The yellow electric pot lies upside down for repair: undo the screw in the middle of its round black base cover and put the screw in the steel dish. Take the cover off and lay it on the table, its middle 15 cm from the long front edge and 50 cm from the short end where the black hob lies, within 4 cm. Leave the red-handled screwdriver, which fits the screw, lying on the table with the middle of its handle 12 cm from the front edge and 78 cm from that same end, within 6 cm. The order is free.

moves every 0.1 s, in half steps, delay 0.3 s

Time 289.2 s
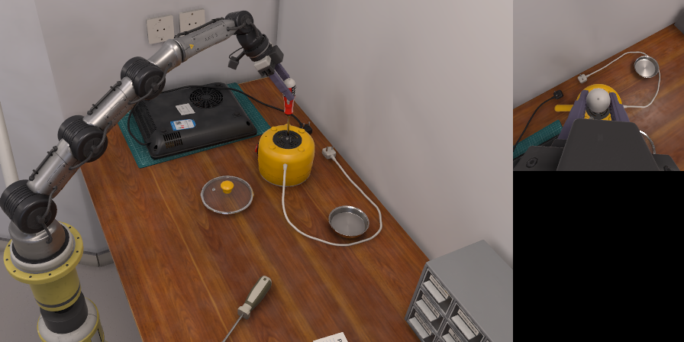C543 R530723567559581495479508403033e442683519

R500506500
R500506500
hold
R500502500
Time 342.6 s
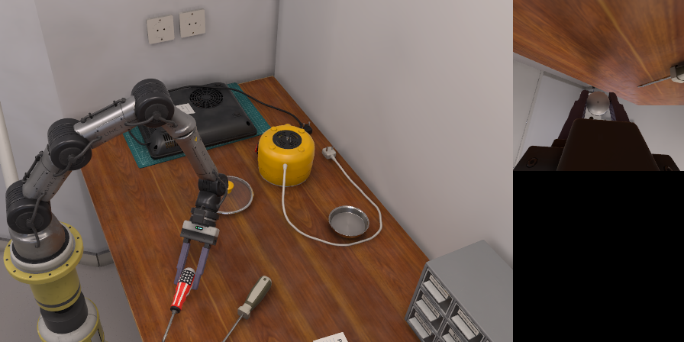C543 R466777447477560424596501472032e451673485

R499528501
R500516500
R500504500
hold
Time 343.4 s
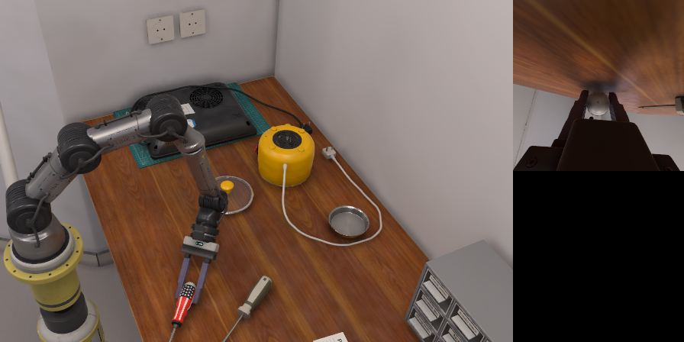C543 R466791447477561424596501472032e457684487

hold
hold
hold
R500470500
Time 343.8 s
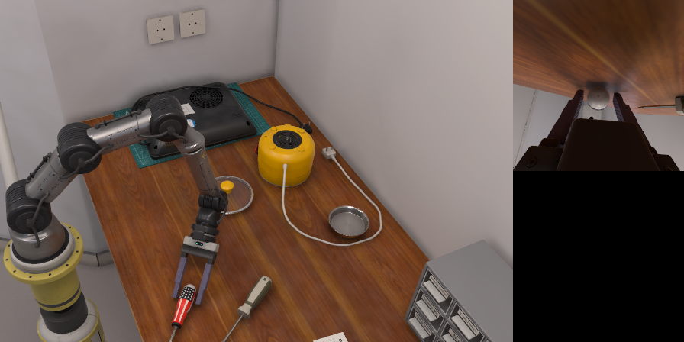C543 R466791447477561424596501472048e457684487

R501438501499500499480
R505420510
R510418519503502497500
R525438547506508487500
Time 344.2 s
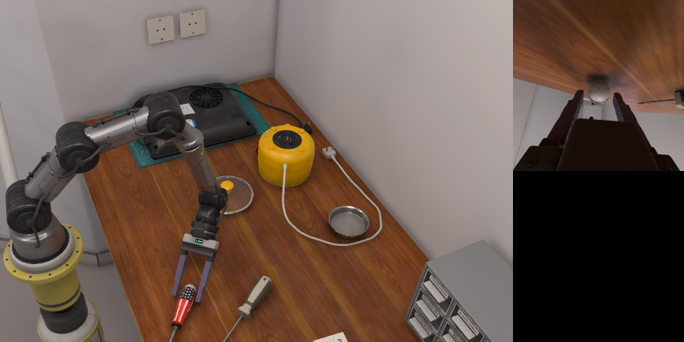C543 R466786447478561424596500472047e456682487

R539462576510514477500
R547472591513516474500
R550474594514516472500
R549476595516516474500
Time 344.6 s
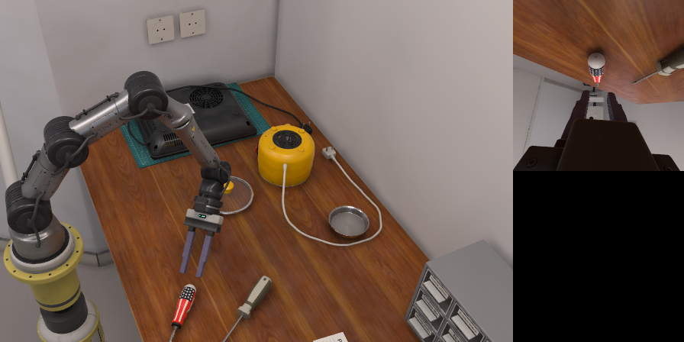C543 R470771455479565427595494468028e448669487

R549476595517516475500
R552474595519514476500
R552476595521514476500
R551476596523514478500
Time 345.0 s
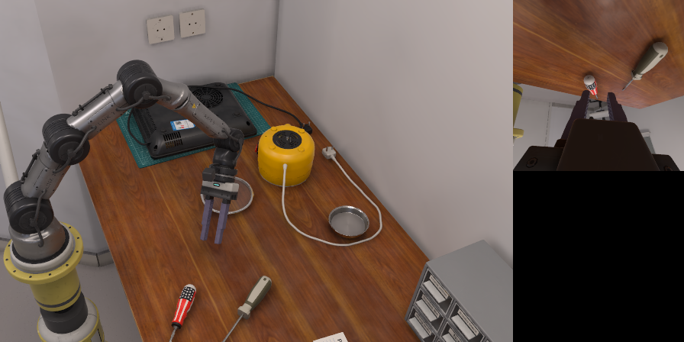C543 R481766476485576436587480456028e444666492

R551474596523514478500
R551474596522512479500
R551474596523512480500
R552474598527510482500
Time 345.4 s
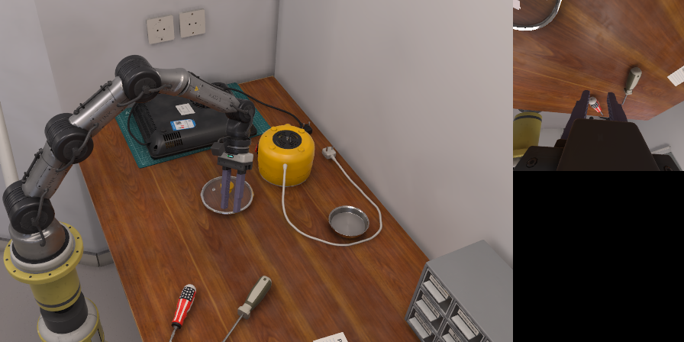C543 R492760497494587451578473443028e443666496

R552476598527508482500
R552488598529508483500
R552502601530508484500
R552510601530506484500
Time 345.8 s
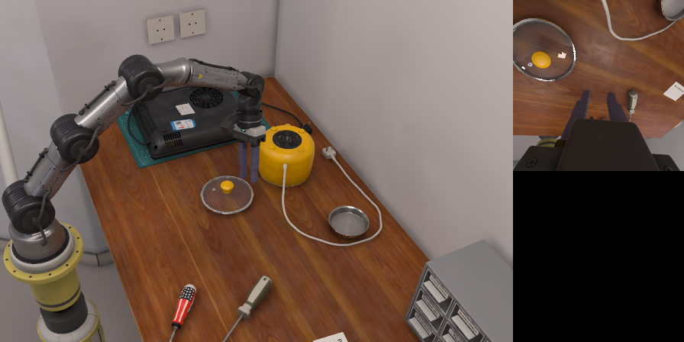C543 R503754519503594467568474432028e444668501

R552514601530504487500
R554514602532502488500
R552516603532502488500
R552514603533502487500
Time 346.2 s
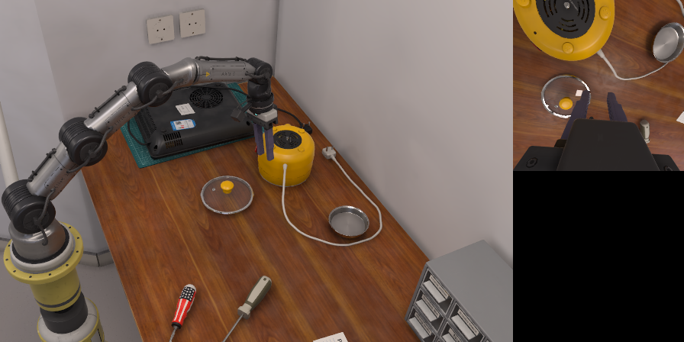C543 R515754541513598488562482423028e447676506

R548514597532502488500
R530508559519502493500
hold
hold
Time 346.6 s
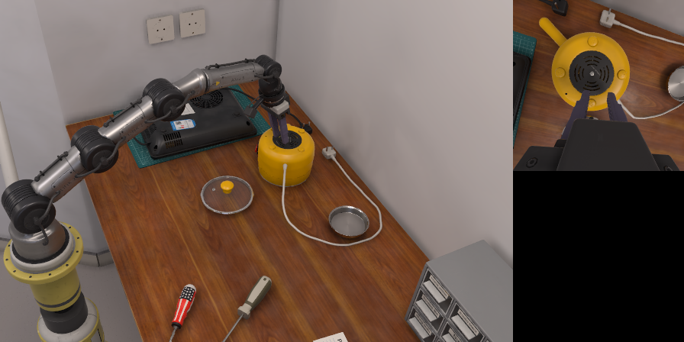C543 R526757563522597511559496420028e453690512

R501500499501498499500
hold
hold
R500502500
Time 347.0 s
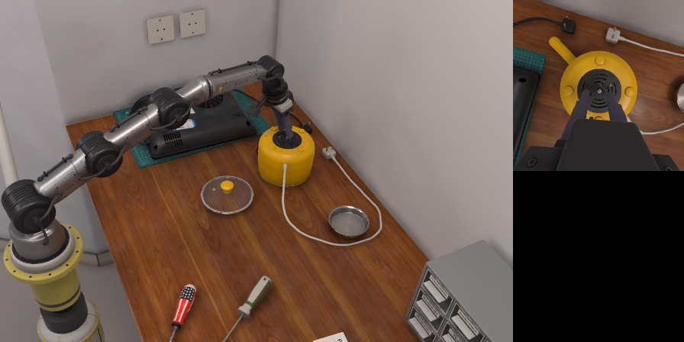C543 R528758568523596516559499419028e455698514

hold
R501508501
R503520503
R503528503
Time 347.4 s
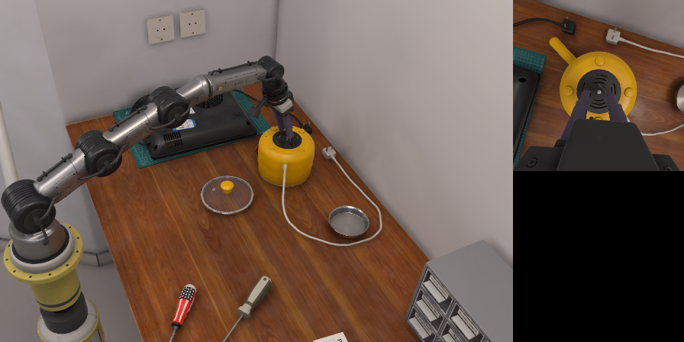C543 R528758568524596517559500419028e455697514

R501524501
R501516501
hold
R500502500
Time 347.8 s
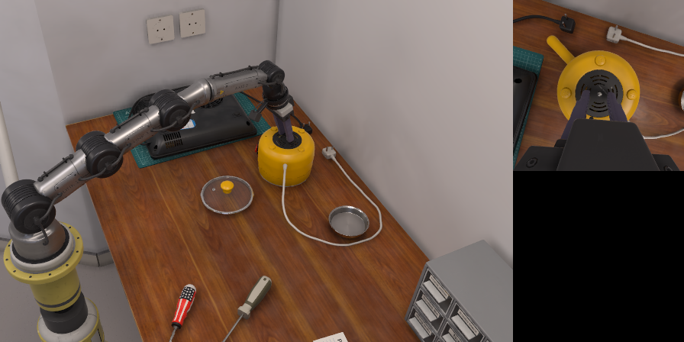C543 R529762568524596517559500419028e455699514

hold
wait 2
R500502500500500500472
hold
hold
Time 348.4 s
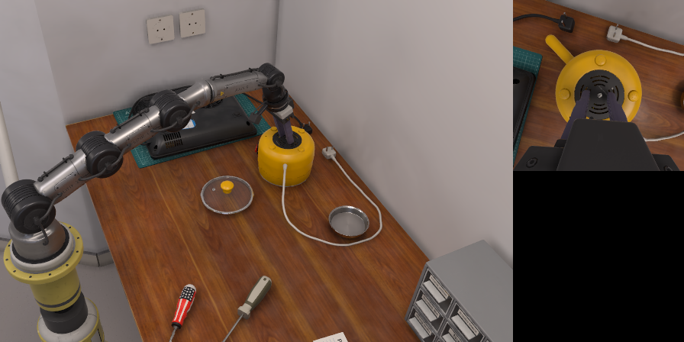C543 R529764568524596517559500419028e455700514

hold
hold
hold
R500494497
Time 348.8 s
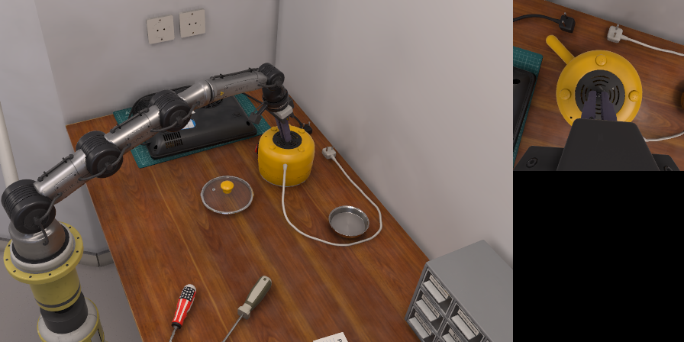C543 R529764569524596517559500420007e455700515

R500486497
R498474496503502497500
R494468495504500496500
R494478497
R497494500501500499500
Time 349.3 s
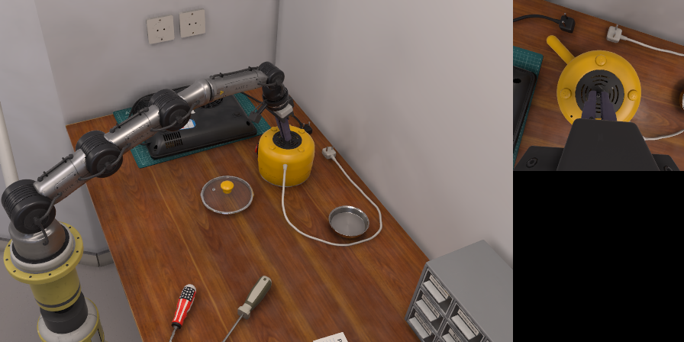C543 R529762568524595517559500419007e455699514

hold
hold
R522500469503514494500
R545496438505526488500
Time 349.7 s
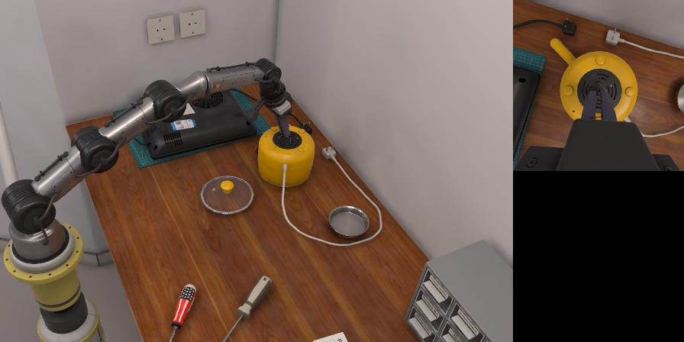C543 R528758568526595519559500419007e453692513

R553494426506530487500
R551496428506532487500
R553498429505532486500
R551502428504530487500
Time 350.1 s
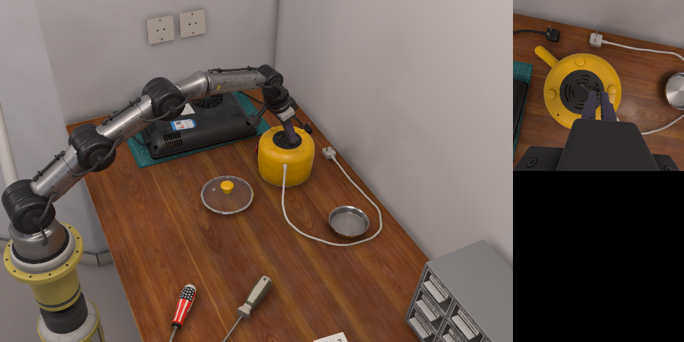C543 R534758559534592518548499413007e453687509

R551512425502520491500
R551522425501510496500
R553532424
R553538424501500499500
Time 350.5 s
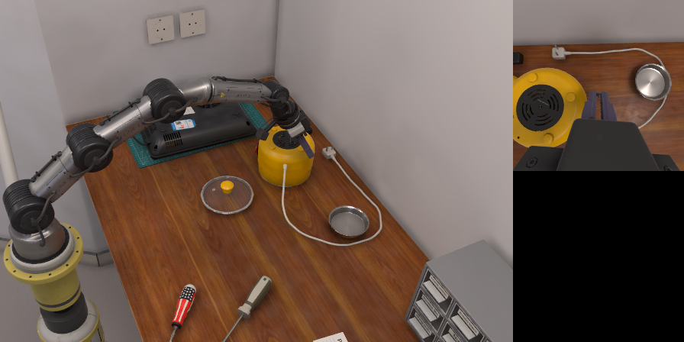C543 R545758543546588512528499404007e455683502

R554540422
R554540422
R553538424
R549536428
